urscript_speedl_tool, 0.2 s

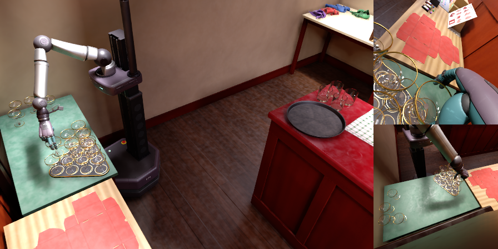R -774 1243 1249, 0 100 1, 35 1 -94, 80, tips 15 0 125, 24 94 126, 6 95 125, -10 43 56, -22 42 51. Base. Camera 1483, 0 66 75, 100 0 0

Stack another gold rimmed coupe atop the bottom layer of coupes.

speedl(in_tool([0.000, -0.003, 0.001, 0.00, 0.00, 0.00]), a=5)
rq_move(81)
set_thumb([0.000, 0.000, 0.000])
set_index([0.000, 0.000, 0.000])
set_middle([0.000, 0.000, 0.000])
set_ring([0.000, 0.000, 0.000])
set_little([0.000, 0.000, 0.000])
set_base([0.000, 0.000, 0.00])
